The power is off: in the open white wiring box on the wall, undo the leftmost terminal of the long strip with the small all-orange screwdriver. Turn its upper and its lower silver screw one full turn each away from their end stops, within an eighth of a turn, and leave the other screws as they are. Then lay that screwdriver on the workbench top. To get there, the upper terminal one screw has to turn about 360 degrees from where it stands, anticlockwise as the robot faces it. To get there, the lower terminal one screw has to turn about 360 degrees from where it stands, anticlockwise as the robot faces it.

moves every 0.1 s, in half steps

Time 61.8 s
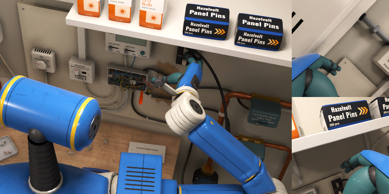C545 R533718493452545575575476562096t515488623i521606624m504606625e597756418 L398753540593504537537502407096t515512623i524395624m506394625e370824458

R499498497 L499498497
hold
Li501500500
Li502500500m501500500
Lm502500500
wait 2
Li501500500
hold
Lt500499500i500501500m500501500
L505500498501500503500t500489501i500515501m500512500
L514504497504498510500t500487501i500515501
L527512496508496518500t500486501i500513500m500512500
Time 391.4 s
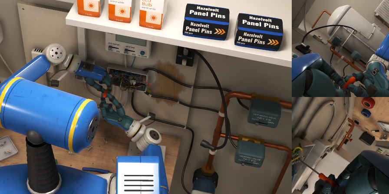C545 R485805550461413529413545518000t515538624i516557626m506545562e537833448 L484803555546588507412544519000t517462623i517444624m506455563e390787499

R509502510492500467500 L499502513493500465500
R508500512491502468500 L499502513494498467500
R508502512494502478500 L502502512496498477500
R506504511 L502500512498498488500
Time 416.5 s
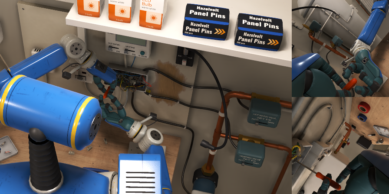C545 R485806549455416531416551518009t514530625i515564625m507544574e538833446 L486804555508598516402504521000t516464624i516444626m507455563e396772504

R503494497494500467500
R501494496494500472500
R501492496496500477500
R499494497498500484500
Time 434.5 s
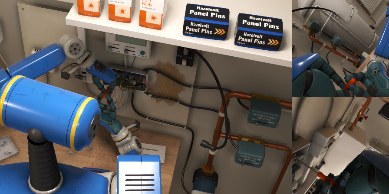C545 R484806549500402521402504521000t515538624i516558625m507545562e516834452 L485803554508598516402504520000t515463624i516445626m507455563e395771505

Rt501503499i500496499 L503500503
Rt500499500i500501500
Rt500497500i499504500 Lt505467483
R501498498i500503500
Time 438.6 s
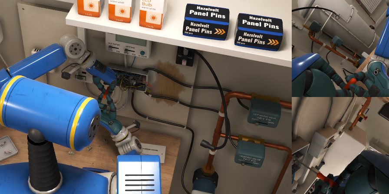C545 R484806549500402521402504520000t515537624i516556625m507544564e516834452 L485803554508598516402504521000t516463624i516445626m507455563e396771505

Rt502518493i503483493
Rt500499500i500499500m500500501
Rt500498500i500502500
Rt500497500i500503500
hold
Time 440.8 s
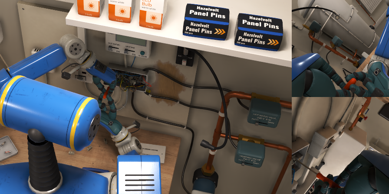C545 R484807549500402521402504520001t515535624i516557627m506544574e516834452 L485804554508598516402504521000t516463624i516445626m507455563e396771505

R500498500t503530486i506469483m500500497
Rt504533483i504467480m500500497
Ri501467480m500500497 L500496504
Rt504532484m500500497
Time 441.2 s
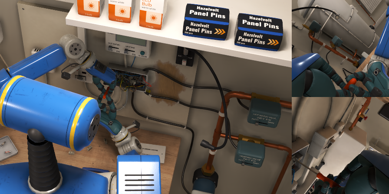C545 R484807549500402521402504520000t515537623i517556625m506544570e516834452 L485804554508598516402504521000t516463624i516445626m507455563e396771505

Ri506467481m500500497
Rt506532484m500500497
hold
Rm500500497
hold
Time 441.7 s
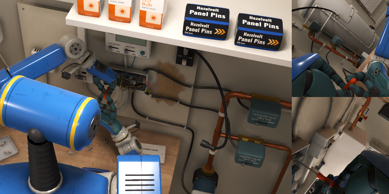C545 R484807549500402521402504520000t515537624i517555625m506544566e516834452 L485804554508598516402504521000t516463624i516445626m507455563e396771505

Rm500500497
hold
hold
Rm500501499 L500498500500500500500
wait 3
L501498498
hold
hold
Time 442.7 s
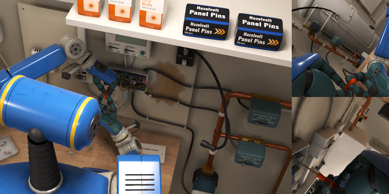C545 R484807549500402521402504520000t515537624i517555625m506545563e516834452 L485804554508598516402504521000t516463624i516445626m507455563e396771505

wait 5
R500496500 Lt502473488i505528486
R501496503 Lt501489496i502511496
Rt507533484 Lt500501500i500499500
L501498498t500503500i499497500
L499498497t500504500i499496500
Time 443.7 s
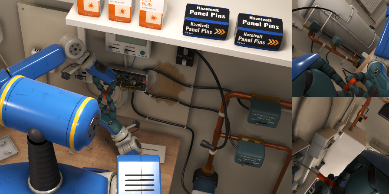C545 R484807549500402521402504520000t514537624i516555625m506545563e516834452 L485804554508598516402504521002t515466624i516442626m507455563e396771505

hold
hold
Lt501500500i500498500m500501504
Lt500499500
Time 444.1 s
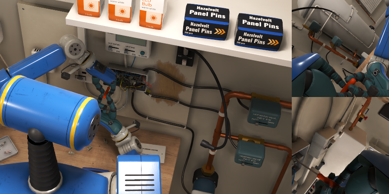C545 R484807549500402521402504520000t514537624i516555625m506545563e516834452 L485804554508598516402504521006t515468624i516440626m507455563e395771505

Lm499501508
Lm499500505
Rt509533483i507468482 Lm500499504
Lm500500502
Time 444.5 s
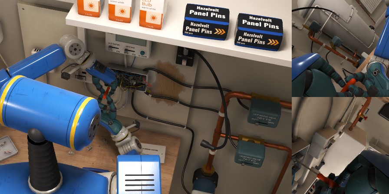C545 R484807549500402521402504520000t514537624i516555625m506545563e516834452 L485804554508598516402504521005t516467624i516438626m506456571e395771505

Lm500500502
L498500499m500500502
Lm500500502
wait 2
Lm500500501
hold
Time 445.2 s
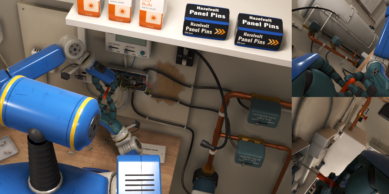C545 R484807549500402521402504520000t514537624i516556625m506545563e516834452 L485804554508598516402504521005t516467624i516438626m506456574e395771504

hold
Lt499497501i500507500
hold
Lt500496500i501508499
Lt500494500i500502499
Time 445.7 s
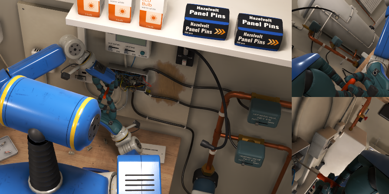C545 R484807549500402521402504520000t514537623i516556625m506545563e516834452 L485804554508598516402504521001t515465625i516442627m506456574e395771504

Lt501493498i502510497
Lt502480492i504523490m500500497
Lt504469485i507535482
Lt504466482i507538478m500500497
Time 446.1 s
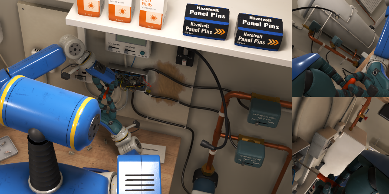C545 R484807550500402521402504520000t514537623i516556625m506545563e516834452 L485804554508598516402504521000t515462624i517444626m506456572e395771504

Lm500500497
Li507537479m500500497
Lt505467483m500500497
Lm500500497
hold
Lm500500497
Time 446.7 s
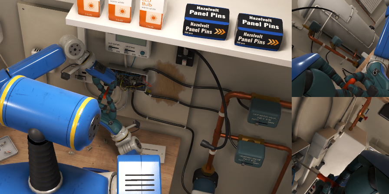C545 R484807549500402521402504520000t514537623i516556625m506545563e516834452 L485804554508598516402505521000t515462624i516444626m506456566e395771504

hold
Lm500500497
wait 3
L498496499
hold
hold
R503500503 L499498502
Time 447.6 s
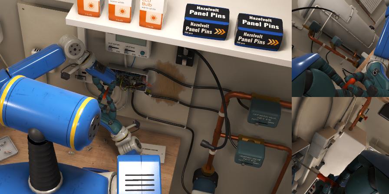C545 R484806550500402521402504520000t514537623i516556625m506545563e516834452 L485804554508598516402505521000t515462624i516444626m506456563e395771504

R504500506499500497500 L500498506501500498500
R506498507496502488500 L498498510498500488500
R509498506494502478500 L497498512496498477500
R510500506492500471500 L497500514494498472500
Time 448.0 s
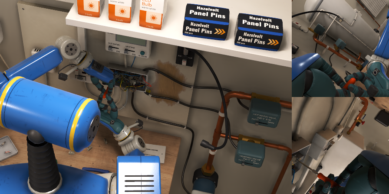C545 R484806550493403522403512521000t514537623i516556625m506545563e519834451 L485804554515598514403512521000t516463624i516444626m506456563e394774504

R509502506493500469500 L495500513495500470500
R509500506493500469500 L495502513495500470500
R509502506493500469500 L496502511496498468500
R509500506493500469500t510532484 L496502511494498467500
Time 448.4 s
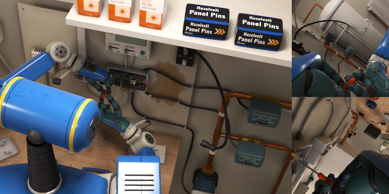C545 R484806549471408526408534519000t515538623i516556626m506545563e528834449 L484804554536593510408534519000t516462624i517444626m506456563e391782501

R509500506492502471500 L497502512495498470500
R508500507495502481500 L499500513497500480500
hold
hold
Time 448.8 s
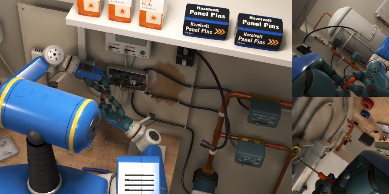C545 R484806549462412529412544519000t515538623i516557626m506545563e534834448 L484804554546588508412544519000t516462624i517443627m506456563e390788499

hold
R505504509497500490500 L502500512497498490500
R505502509496500483500 L500502511496498483500
R507502509494500478500 L502502512496498479500
R506502511493502480500 L501502513497498480500
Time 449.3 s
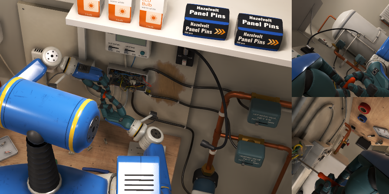C545 R484806549456415529415550518000t515538623i516557626m506545563e538832447 L484804554552585506415550518000t516461624i517443627m506456563e390791497

R506502511 L502500512497498486500
hold
hold
R506502511496500490500 L504500512498500488500
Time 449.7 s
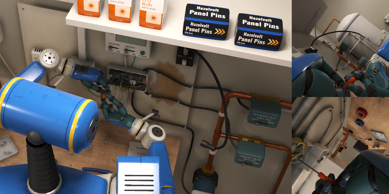C545 R484806549451419531419556518000t515539623i516557626m506545563e541832447 L484804555557582505419556517000t516461624i517443627m506456563e390793496

R506502511494500483500 L503500514497500481500
R509502510494500478500 L503502514496498477500
R509502510495502481500 L502502516497498480500
R506502511497502486500 L505500515498498484500
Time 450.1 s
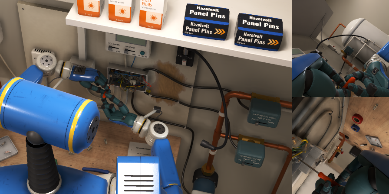C545 R485806549442426533426565516000t515539623i516557626m506545563e547829448 L484804555566575504426565516000t516461624i517443627m506456563e391798494

Rt510529485
R504506512
L505500515
Lt504469485i507539478m500499499
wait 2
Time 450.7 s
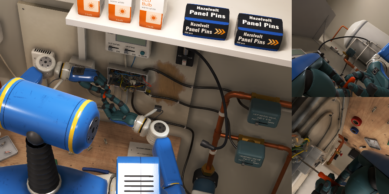C545 R485806549440427533427567516000t515539623i516557626m506545563e548829448 L484804555568573503428567516000t516461624i517443627m506455563e392799494

R506504513496500490500 L505500515497498490500
R506502513493500484500 L503500514498498484500e506510496
R506502511495500485500 L503500514497498486500
L505500515
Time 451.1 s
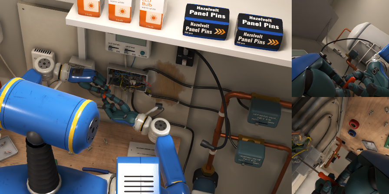C545 R485805549436432534432572515000t515539623i516557626m506545563e552826448 L483804555572569502432571515000t516461624i517443627m506455563e392800493

hold
R504506512498502499500
hold
hold
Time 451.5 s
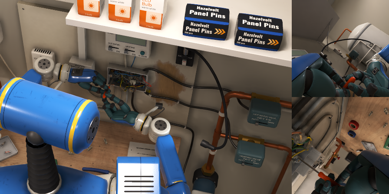C545 R485805549435432534432572515000t515539623i516557626m506545563e552826448 L483804555573569502432572515000t516461624i517443627m506455563e392800493

hold
R506504513496500494500 L505500515499498493500
R506504513496500488500 L503500514498498488500
R506502513495500485500 L503500514498498484500
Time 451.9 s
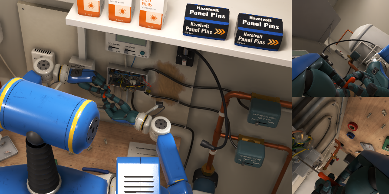C545 R485805549433434535434574514000t515539623i516557626m506545563e553825449 L483804555575567502434574514000t516461624i517443627m506455563e392801492

R506504511497502486500 L503500514497498486500
R506504511 L505502515498498488500
R506504513498502495500t509529485i508465480 L505500515
hold
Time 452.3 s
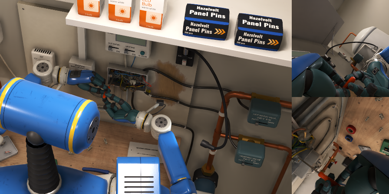C545 R485805549430438535439578514000t515539623i516557626m506545563e556824449 L483804555579562501439578514000t516461624i517443627m506455563e394803491

R504504512
R504506512
hold
hold
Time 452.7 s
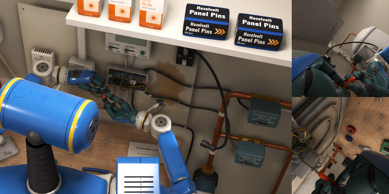C545 R485805549430438535439578514000t515539623i516557626m506545563e556823449 L483804555579562501439578514000t516461624i517443627m506455563e393803491

hold
hold
hold
hold
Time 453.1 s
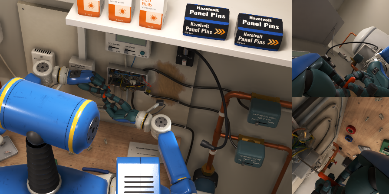C545 R485805549430439535439578514000t515539623i516557626m506545563e556823449 L483804555579562501439578514000t516461624i517443627m506455563e394803491

hold
hold
Lt504470485i508539477
hold
Rt508529486 L505500515499498497500
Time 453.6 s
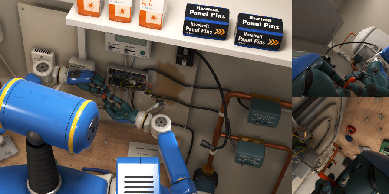C545 R485805549429439535439578514000t515539623i516557626m506545563e556823449 L483804555579562501439578514000t516461624i516443627m506455563e394803491

R506504513497500492500e519484507 L505500515497498492500
R506502511494500487500 L503502514497498486500
R508502512494502483500 L502502516497498481500
R506502511494502483500 L502502516497498481500
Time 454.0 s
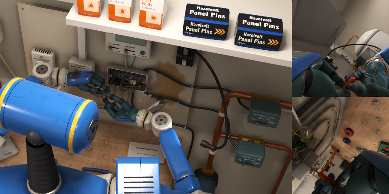C545 R485805549426444536444582512000t515539623i516557626m506545563e560820450 L483804555583556500444582513000t516462624i516443627m506455563e395805490

R506502511496502483500 L503502514497498481500
R506502513496500483500 L502502516495498481500
R506502513495500481500 L502502516495498481500
R506502511494502483500 L503502514496498483500
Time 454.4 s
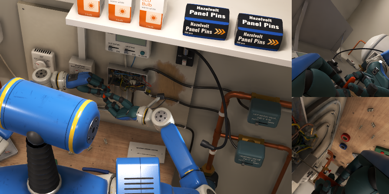C545 R485805549420453537453588510000t515539623i516557626m506545563e565815452 L483804555588547498454588511000t516462624i516443627m506455563e398808489

R506502511496502488500
hold
R504504512
L503500514499498497500
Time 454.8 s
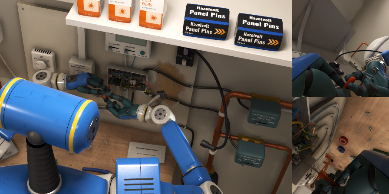C545 R485805549418458538458590509000t515539623i516557626m506545563e567813453 L483804555590544498457590510000t516462624i516443627m506455563e399808488

hold
hold
Rt508528486i508464479 L503500514499498497500
R506504513497502492500 L503500514497498490500
R506502511496502483500 L503502514495498481500
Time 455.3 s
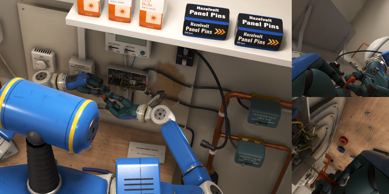C545 R485805549417459538459591509000t515538623i516557626m506545563e568812453 L483804555591542498459590510000t516462624i516443627m506455563e400809488

R506500511494502476500 L503504514494498476500
R506500511494500476500 L503504514494498476500t502470485i508539476
R506500511494500476500 L503504514494498476500
R506500511494502476500 L501504513494498476500
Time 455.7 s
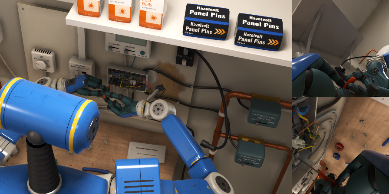C545 R485805549412472539473596506000t515538623i516557626m506545563e572805457 L483805555596528497472596507000t516462624i517444626m506455563e404811487

R506500511494502476500 L501504513494498476500
R506500511494502478500 L501504513494498476500
R504498512494500478500 L501502513494498476500
R504498512494500476500 L501502513494498476500
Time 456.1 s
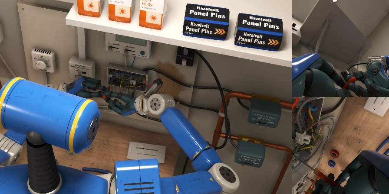C545 R485805549409487540487599503000t515538623i516557626m506545563e575797460 L483805555599513496487599504000t516463624i517444626m506455563e410811486

R504498512494502476500 L502504512494498476500
R506500511496502479500 L502504512494498478500
R506500511497502486500
hold
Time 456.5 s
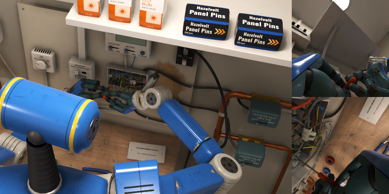C545 R485805549409500540500600500000t515538623i516556626m506545563e576791464 L484805555600500496500600501000t517463624i517445626m506455563e414810487

hold
hold
R502502512 L499500508t501475490i505530485
L499500504t500491497i501511496
